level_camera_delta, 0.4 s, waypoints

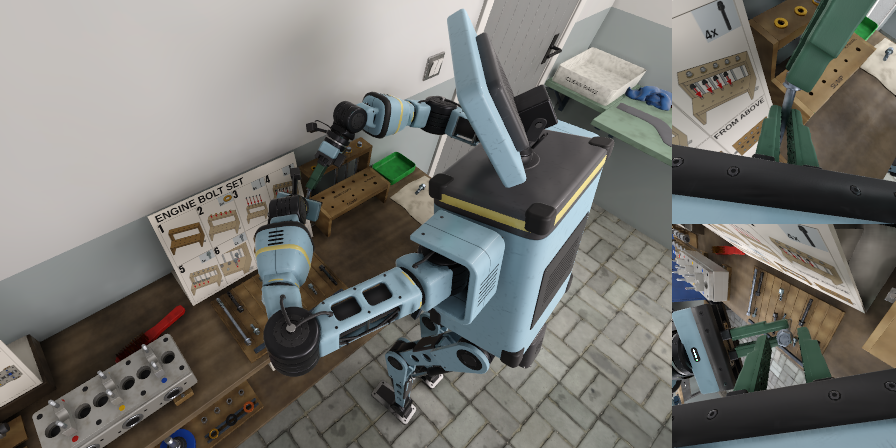R -16 753 782, -45 74 -50, 18 63 76, 30. L -31 790 747, 17 63 76, 97 5 -25, 9. Base. Camera 1002, 5 76 65, 100 -7 0

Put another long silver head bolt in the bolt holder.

R500502499500500500500 L500500500500500500491 B500500500
